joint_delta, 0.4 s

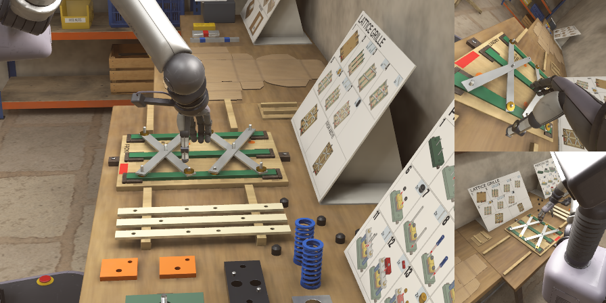R joints 157 48 -47 88 23 -63 -136, 324 -464 75, 0 0 -100, 49 87 0, 81, tips 12 -10 103, 17 89 104, 4 89 105, -10 87 103. Torso joints 727. Base. Camera -46 -1701 628, 31 86 -40, 94 -33 1

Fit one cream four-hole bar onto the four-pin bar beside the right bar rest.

R495496510497499493508500t500506501i500496501m500498500r500500499 B500500500
